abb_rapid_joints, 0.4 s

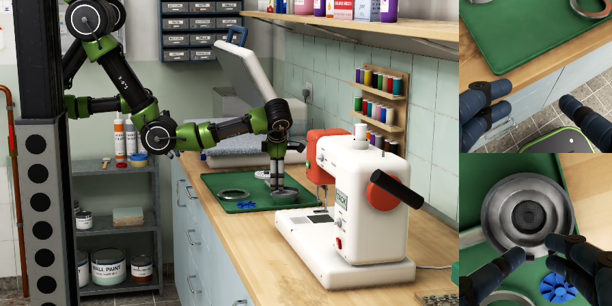R joints 7 23 83 41 -103 99, 609 -210 66, 0 0 -100, -9 -100 0, 18, tips 0 -18 146, 12 17 147, -12 17 147. L joints 4 -45 139 56 -84 41, 296 92 98, 63 -32 -71, -46 -89 0, 44, tips 0 31 146, 12 -30 147, -12 -30 147. Torso joints 719. Base. Camera 347 -2096 621, 6 97 -23, 100 -7 -1
T_ROB_R: MoveAbsJ [6.6,23.5,82.5,41.3,-103.0,99.2], vmax, fine, tool0;
T_ROB_R: g_MoveTo 17.6;
T_ROB_R: Set_thumb [0.0,-18.0,145.5];
T_ROB_R: Set_index [11.5,16.8,146.8];
T_ROB_R: Set_middle [-11.5,16.5,146.9];
T_ROB_L: MoveAbsJ [3.6,-45.0,139.1,56.5,-84.5,41.2], vmax, fine, tool0;
T_ROB_L: g_MoveTo 43.8;
T_ROB_L: Set_thumb [0.0,30.8,145.7];
T_ROB_L: Set_index [11.5,-30.0,146.8];
T_ROB_L: Set_middle [-11.5,-30.0,146.8];
Set_torso [719.4];
Set_base [0.0,0.0,0.0];

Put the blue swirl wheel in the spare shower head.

T_ROB_R: MoveAbsJ [10.1,9.1,100.5,40.6,-101.0,107.9], vmax, fine, tool0;
T_ROB_R: g_MoveTo 17.8;
T_ROB_R: Set_thumb [0.0,-17.9,145.2];
T_ROB_R: Set_index [11.5,17.3,146.9];
T_ROB_R: Set_middle [-11.5,16.1,146.8];
T_ROB_L: MoveAbsJ [3.6,-44.8,139.1,56.5,-84.5,41.3], vmax, fine, tool0;
T_ROB_L: g_MoveTo 43.9;
T_ROB_L: Set_thumb [0.0,30.7,145.4];
T_ROB_L: Set_index [11.5,-29.9,147.1];
T_ROB_L: Set_middle [-11.5,-29.9,147.1];
